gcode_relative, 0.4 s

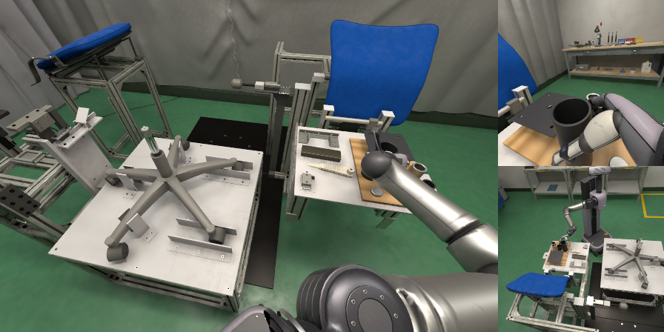R 239 -675 113, 55 -57 -60, -72 -69 0, 81, tips 13 -9 104, 18 87 105, 3 87 106, -11 88 103. Base. Head -35 48. Camera 114 -48 581, 55 -38 -74, -57 -82 0

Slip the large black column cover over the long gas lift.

G91 G1 X0.0 Y0.0 Z0.0 A0.0 B0.0 C0.0 S71.2
M100 (thumb) 0.0 8.0 0.9
M100 (index) 0.0 -6.2 1.1
M100 (middle) -0.1 -3.9 0.1
M100 (ring) -0.1 -3.3 0.2
